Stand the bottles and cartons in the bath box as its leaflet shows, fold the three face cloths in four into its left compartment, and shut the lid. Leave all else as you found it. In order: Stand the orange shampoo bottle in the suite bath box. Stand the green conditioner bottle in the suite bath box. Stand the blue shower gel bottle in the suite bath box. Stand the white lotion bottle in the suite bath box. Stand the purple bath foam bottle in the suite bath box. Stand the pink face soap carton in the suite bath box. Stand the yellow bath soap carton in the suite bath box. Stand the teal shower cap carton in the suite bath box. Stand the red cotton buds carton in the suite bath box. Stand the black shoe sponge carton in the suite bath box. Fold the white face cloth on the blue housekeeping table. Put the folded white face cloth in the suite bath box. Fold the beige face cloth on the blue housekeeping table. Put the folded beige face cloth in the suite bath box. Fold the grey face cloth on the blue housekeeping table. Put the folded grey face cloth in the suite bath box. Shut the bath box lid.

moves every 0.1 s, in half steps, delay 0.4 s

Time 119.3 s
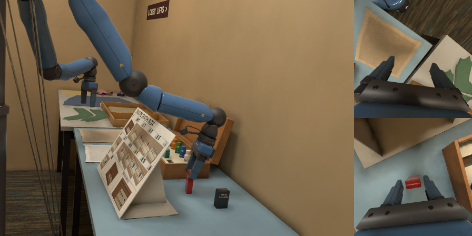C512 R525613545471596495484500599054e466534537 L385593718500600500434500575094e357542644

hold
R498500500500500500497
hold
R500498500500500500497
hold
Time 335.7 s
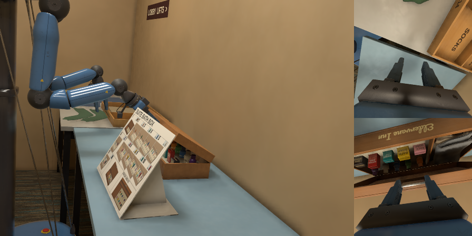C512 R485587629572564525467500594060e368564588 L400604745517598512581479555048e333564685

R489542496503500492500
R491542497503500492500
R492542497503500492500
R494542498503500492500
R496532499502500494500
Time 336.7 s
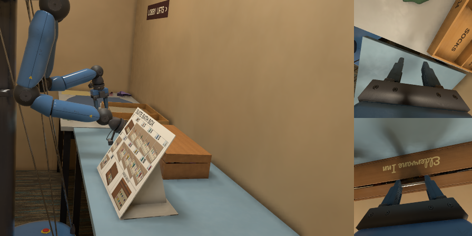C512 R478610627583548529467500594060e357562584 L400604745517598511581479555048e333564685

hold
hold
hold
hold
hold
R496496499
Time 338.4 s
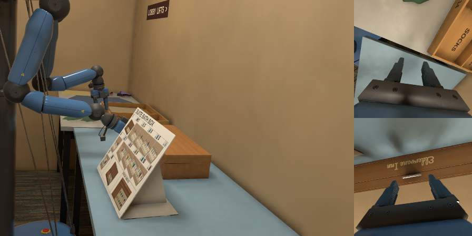C512 R469605625582550529466500594080e348559580 L400604745517598511581479555048e333564685

R459458519493496519503
R463460519493496519500
R470466519494496517500
R476474513496496511500
R486484508497498508500
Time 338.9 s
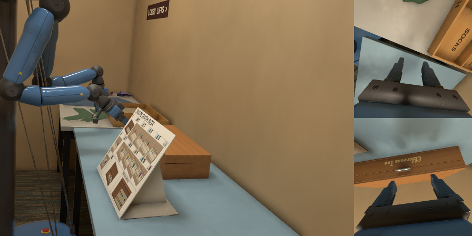C512 R457594630571564529462501592090e346557573 L400604745517598511581479555048e333564685

R494494504
hold
hold
hold
hold
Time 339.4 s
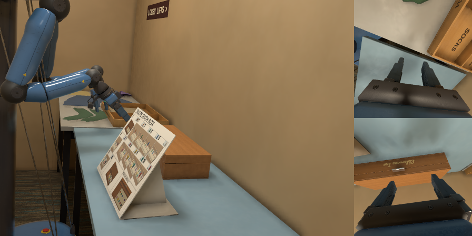C512 R450585634561574527459500591093e351558571 L400604745517598511581479555048e333564685

hold
hold
hold
hold
hold
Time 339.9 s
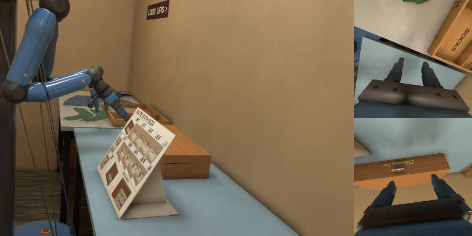C512 R449585634561575527459500591093e351558571 L400604745517598511581479555048e333564685

hold
hold
hold
hold
hold
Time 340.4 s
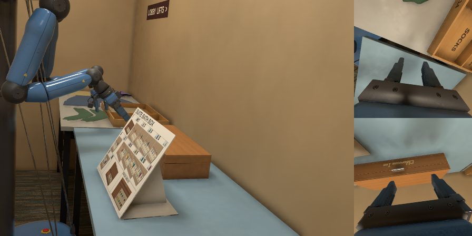C512 R450585634561575527459500591093e351558571 L400604745517598511581479555048e333564685

done
